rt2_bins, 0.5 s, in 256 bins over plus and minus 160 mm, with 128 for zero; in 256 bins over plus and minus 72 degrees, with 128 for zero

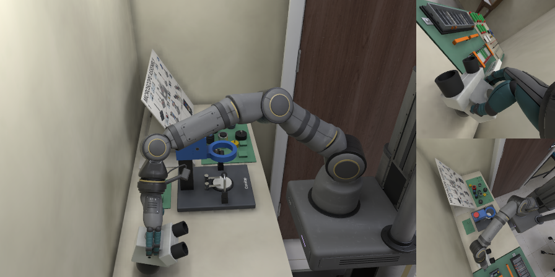R 573 196 927, 14 -1 -99, 2 100 -1, 52, tips 13 8 105, 20 72 106, 5 72 105. Base. Camera 468 766 1597, -4 -82 -57, -100 6 -2

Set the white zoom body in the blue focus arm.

0 77 88 179 129 128 129 139 128 128 128 128 128 128 128 128 128 128 128 128
